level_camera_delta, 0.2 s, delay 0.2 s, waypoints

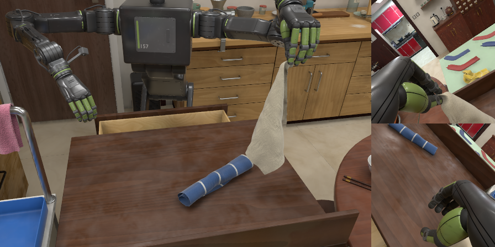R -315 580 952, 15 99 3, 66 -8 -74, 36, tips 15 21 124, 21 73 126, 4 72 125, -12 73 122, -28 75 109. L 266 309 773, 0 92 -38, -18 38 91, 0, tips 15 -37 126, 21 -50 125, 4 -48 126, -13 -47 122, -28 -49 110. Base. Camera 1496, 1 54 84, 100 -1 0

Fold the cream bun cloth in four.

R499500500501499500499t500499500i500500500m500500500r500500500l500500500 L499501500t502483495i499507498m500504498r500500500l500500500 B500500500
